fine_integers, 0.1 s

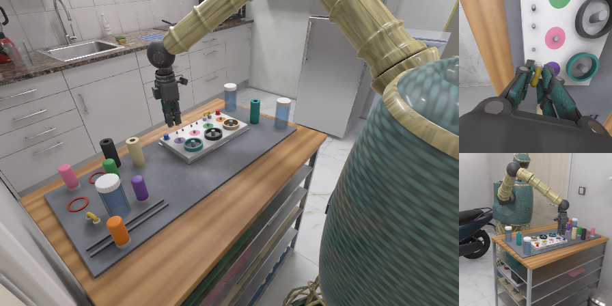R 809 -135 107, 0 0 -100, -90 43 0, 17. Base. Camera 168 403 546, 47 -65 -60, -82 -57 -2
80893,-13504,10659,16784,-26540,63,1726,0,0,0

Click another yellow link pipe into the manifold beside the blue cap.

80859,-14867,10057,18769,-25184,52,43,-7,1,-4
